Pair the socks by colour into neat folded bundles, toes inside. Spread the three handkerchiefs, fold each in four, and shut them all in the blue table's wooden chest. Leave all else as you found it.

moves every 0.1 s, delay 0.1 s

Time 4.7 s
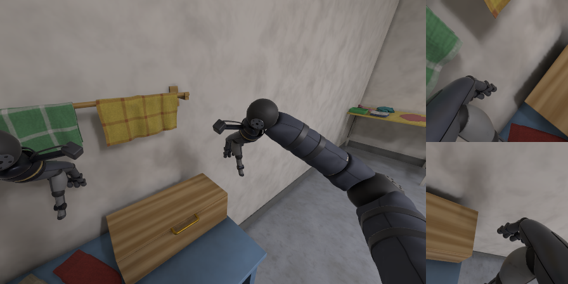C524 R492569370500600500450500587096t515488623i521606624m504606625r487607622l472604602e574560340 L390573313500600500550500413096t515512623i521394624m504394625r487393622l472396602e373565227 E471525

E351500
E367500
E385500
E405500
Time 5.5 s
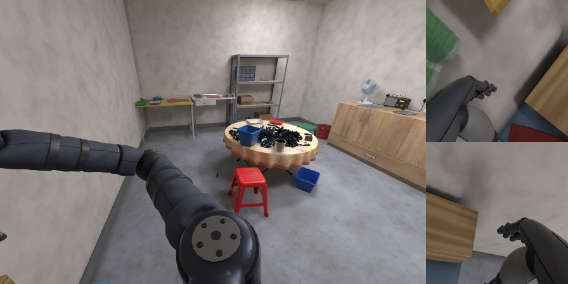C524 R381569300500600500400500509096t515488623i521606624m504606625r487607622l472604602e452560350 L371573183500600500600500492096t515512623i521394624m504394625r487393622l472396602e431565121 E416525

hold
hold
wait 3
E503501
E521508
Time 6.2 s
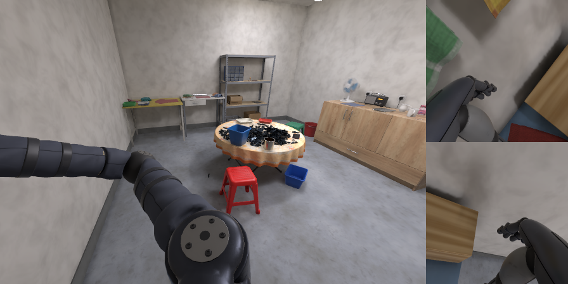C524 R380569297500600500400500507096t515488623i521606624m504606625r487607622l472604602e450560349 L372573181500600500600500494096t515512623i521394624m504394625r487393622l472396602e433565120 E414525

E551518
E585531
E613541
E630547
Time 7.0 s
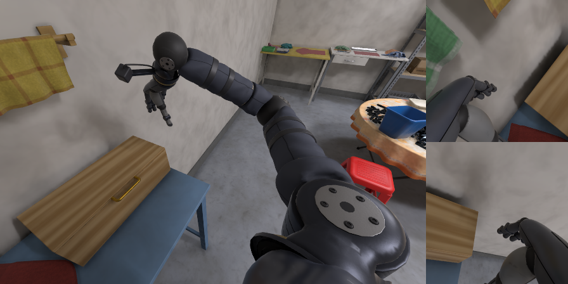C542 R474563371500600500440500580096t515488623i521606624m504606625r487607622l472604602e560554352 L381567301500600500561500420096t515512623i521394624m504394625r487393622l472396602e375559215 E463543

hold
hold
hold
hold
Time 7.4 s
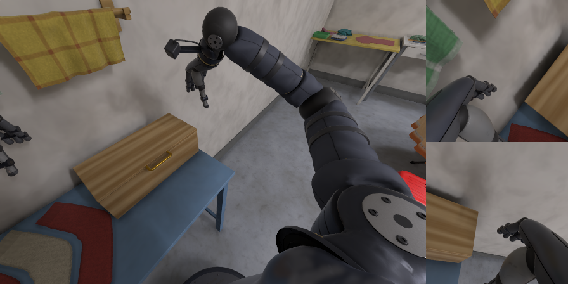C544 R490563374500600500449500586096t515488623i521606624m504606625r487607622l472604602e573554346 L389567316500600500551500414096t515512623i521394624m504394625r487393622l472396602e373558230 E470545

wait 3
E489492
E463474
E429452
E401433
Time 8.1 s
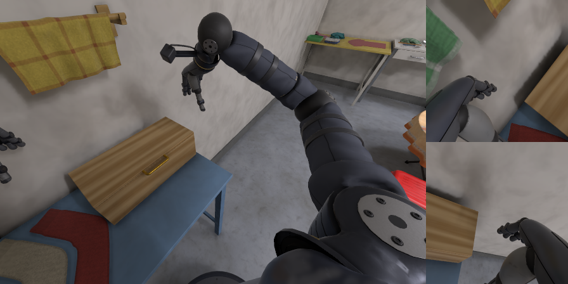C542 R483563373500600500445500584096t515488623i521606624m504606625r487607622l472604602e567554349 L385567309500600500555500417096t515512623i521394624m504394625r487393622l472396602e374559223 E467543

E386423
E390426
E411440
E445463
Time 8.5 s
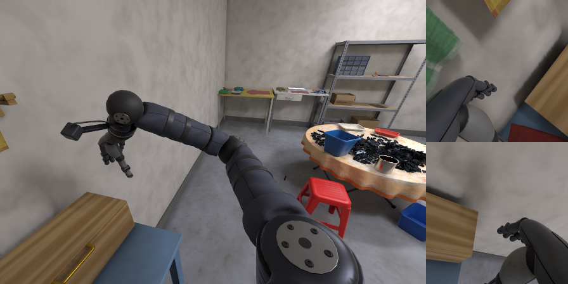C523 R417570341500600500411500546096t515488623i521606624m504606625r487607622l472604602e503561361 L363574237500600500589500454096t515512623i521394624m504394625r487393622l472396602e395565157 E438523

hold
hold
hold
hold
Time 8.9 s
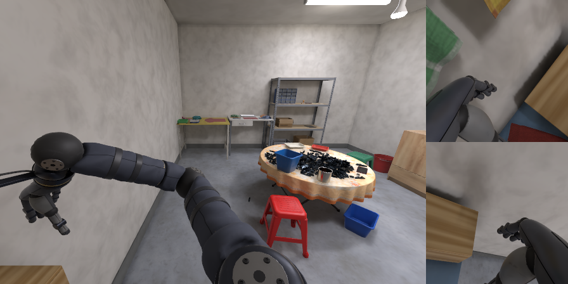C517 R403572327500600500406500533096t515488623i521606624m504606625r487607622l472604602e485563359 L363576217500600500594500467096t515512623i521394624m504394625r487393622l472396602e406567142 E430518

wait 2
E502500
E514504
E538511
E568519
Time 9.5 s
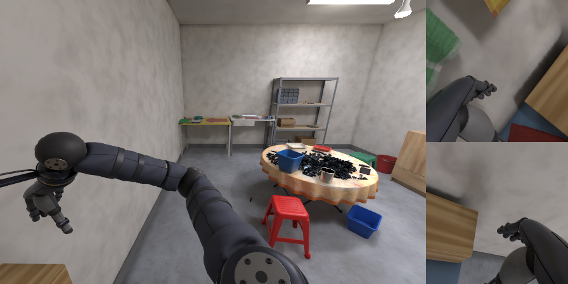C518 R409571333500600500408500539096t515488623i521606624m504606625r487607622l472604602e492562360 L363575225500600500592500462096t515512623i521394624m504394625r487393622l472396602e402567148 E433519

E599528
E624535
E643541
E654543
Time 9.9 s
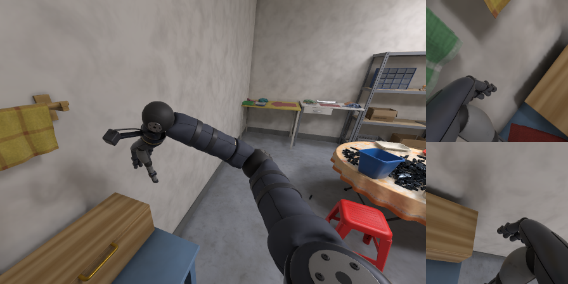C526 R470568367500600500437500578096t515488623i521606624m504606625r487607622l472604602e556560350 L379573294500600500563500422096t515512623i521394624m504394625r487393622l472396602e375564207 E462527

E656544
E648542
E631537
E607530
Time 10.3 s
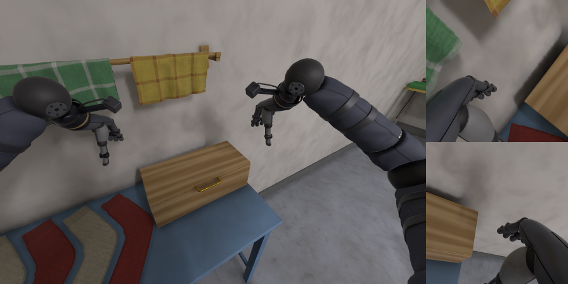C537 R561565361500600500498500600096t515488623i521606624m504606625r487607622l472604602e619556295 L445569360500600500502500400096t515512623i521394624m504394625r487393622l472396602e389560293 E500538

E576521
E544512
hold
hold
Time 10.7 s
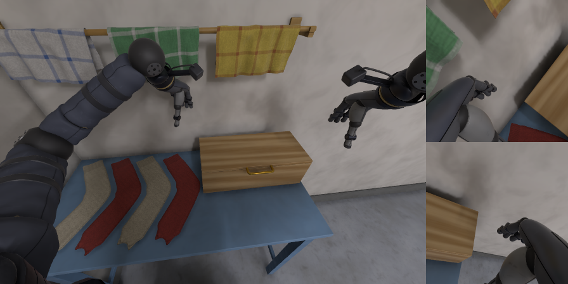C541 R593563342500600500525500597096t515488623i521606624m504606625r487607622l472604602e632555264 L480568372500600500476500403096t515512623i521394624m504394625r487393622l472396602e409559322 E515542

hold
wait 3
E502500
E517496
E543490
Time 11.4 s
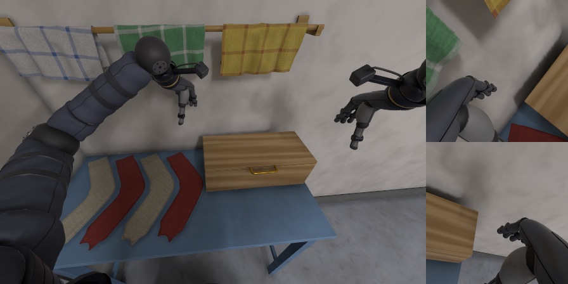C541 R595563341500600500526500597096t515488623i521606624m504606625r487607622l472604602e632555262 L482568372500600500474500403096t515512623i521394624m504394625r487393622l472396602e410559323 E515542

E576482
E606475
E630469
E644465
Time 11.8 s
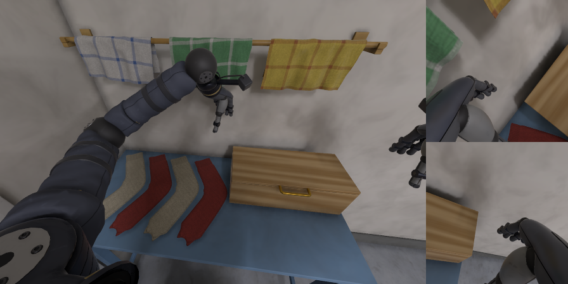C537 R626565303500600500557500582096t515488623i521606624m504606625r487607622l472604602e635556216 L530569370500600500444500417096t515512623i521394624m504394625r487393622l472396602e446561348 E535537

E647465
E638467
E619472
E591478
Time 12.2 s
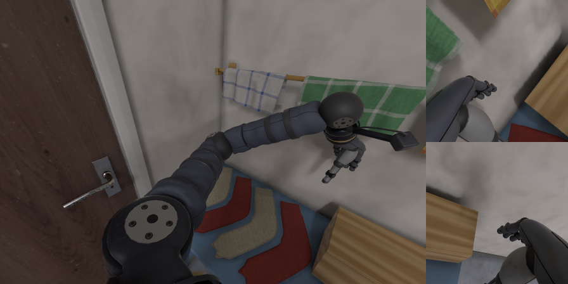C528 R644568216500600500594500533096t515488623i521606624m504606625r487607622l472604602e601559141 L606572327500600500406500466096t515512623i521394624m504394625r487393622l472396602e525564358 E571529

E556486
hold
hold
hold
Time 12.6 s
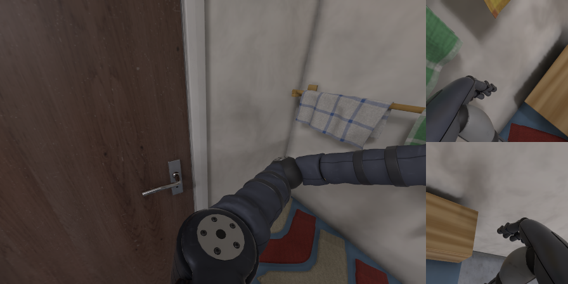C524 R637569181500600500600500509096t515488623i521606624m504606625r487607622l472604602e575560119 L627573297500600500400500491096t515512623i521394624m504394625r487393622l472396602e557565348 E586525

hold
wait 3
E486505
E459515
E429526
